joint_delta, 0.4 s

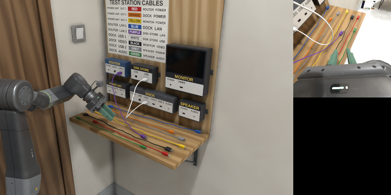R joints -28 14 87 -46 81 98, 522 18 903, 36 -62 -70, -87 -49 -1, 29. Torso joints 125. Base. Camera -201 -777 1426, 72 58 -37, 63 -78 0

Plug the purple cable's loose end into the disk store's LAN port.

R580594483500492600500 B500500500
